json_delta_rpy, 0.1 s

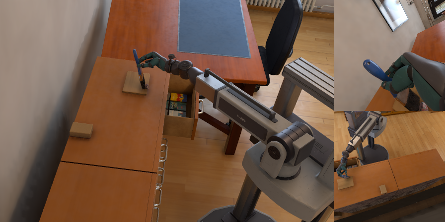R 155 -782 159, 84 -48 -25, -49 -87 3, 17, tips 15 27 125, 20 58 122, 4 59 122, -8 29 71, -17 31 62. Camera 1129 422 1360, -50 -51 -70, -76 64 9

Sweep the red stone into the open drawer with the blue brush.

{"arm": {"position": {"x": -4.6, "y": 3.3, "z": 0.2}, "grip": 0.02}}
